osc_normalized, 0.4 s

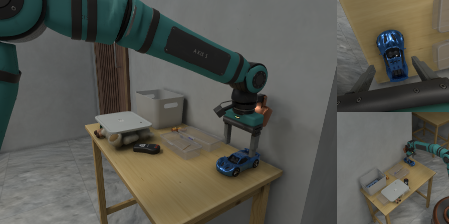R 394 -681 83, 8 -3 -100, 85 53 5, 86. Base. Camera -204 -440 370, 96 -2 -28, -2 -100 1

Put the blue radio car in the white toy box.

[0.021, 0.020, -0.210, -0.010, -0.006, -0.015, -0.57, 0.000, 0.000, 0.000]
